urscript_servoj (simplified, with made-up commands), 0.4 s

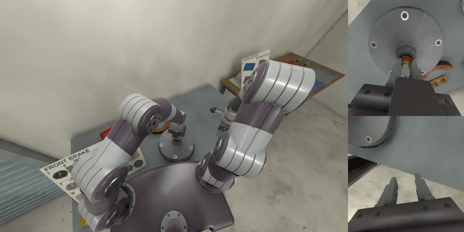R joints 40 3 22 128 0 28 95, 262 -361 245, 0 0 -100, 71 -71 0, 42. L joints -49 28 27 93 -1 32 -161, 326 -118 176, 2 -1 -100, 52 85 0, 23. Torso joints 838. Base. Camera 13 -20 845, 57 -15 -81, -25 -97 0
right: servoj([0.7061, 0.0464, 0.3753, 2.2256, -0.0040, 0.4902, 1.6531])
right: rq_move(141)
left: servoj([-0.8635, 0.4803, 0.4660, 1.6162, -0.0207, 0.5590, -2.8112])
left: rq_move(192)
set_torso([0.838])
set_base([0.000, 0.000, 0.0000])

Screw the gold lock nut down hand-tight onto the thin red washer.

right: servoj([0.7051, 0.0441, 0.3754, 2.2279, -0.0044, 0.4895, 1.6545])
left: servoj([-0.8631, 0.4774, 0.4669, 1.6200, -0.0205, 0.5580, -2.8643])
left: rq_move(151)
set_base([0.000, 0.000, -0.0001])
